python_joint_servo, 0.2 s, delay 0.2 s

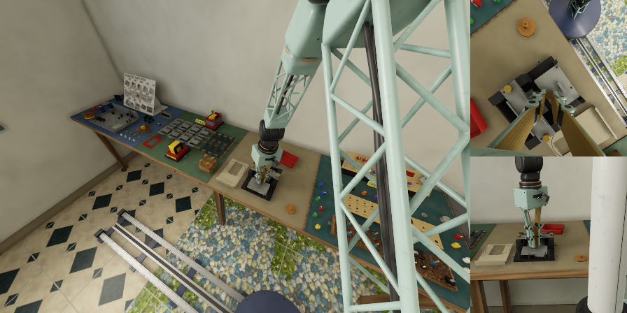R joints -34 42 119 1 19 167, 578 370 62, 0 0 -100, -72 69 0, 16. Torso joints 151. Camera 51 249 782, 61 33 -72, 48 -88 0
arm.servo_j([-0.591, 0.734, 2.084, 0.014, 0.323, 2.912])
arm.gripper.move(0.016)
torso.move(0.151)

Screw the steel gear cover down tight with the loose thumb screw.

arm.servo_j([-0.593, 0.733, 2.086, -0.010, 0.319, 2.939])
arm.gripper.move(0.031)
